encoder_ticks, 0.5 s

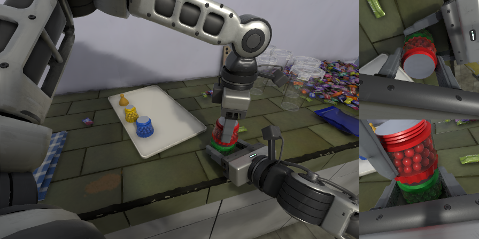R joints 67 25 -92 112 9 -32 -118, 433 128 26, 47 82 -33, 87 -50 0, 69. L joints 128 29 -125 102 121 -71 169, 432 127 90, 0 0 -100, -93 -36 0, 59. Torso joints 239. Base. Head 34 38. Camera 111 49 356, 65 45 -61, 57 -83 0
2815,2329,1002,3322,2155,1684,710,69,3506,2376,623,3208,3423,1237,3968,59,239,0,0,2048,2440,2477

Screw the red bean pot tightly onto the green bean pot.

2815,2329,1002,3321,2156,1685,710,63,3489,2375,615,3216,3404,1259,3978,54,239,0,0,2048,2438,2476
